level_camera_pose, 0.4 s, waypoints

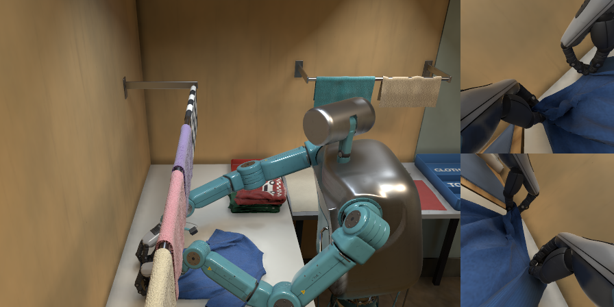R -279 964 1102, -26 95 -15, -71 -30 -64, 0, tips 16 42 123, 21 54 125, 4 52 124. L -253 947 956, -31 95 1, 95 31 0, 0, tips 13 -43 124, 26 -47 125, 4 -53 126. Base. Camera 986, 0 45 89, 100 0 0
R430741526474595485429470436000t500500500i500500500m500500500 L437737489469595501595531500000t500500500i500500500m500500500 B500500500

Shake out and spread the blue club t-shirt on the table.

Rt502515494i499488495m500497498 L437737489469595500595531500000t504480491i494511495m501509495
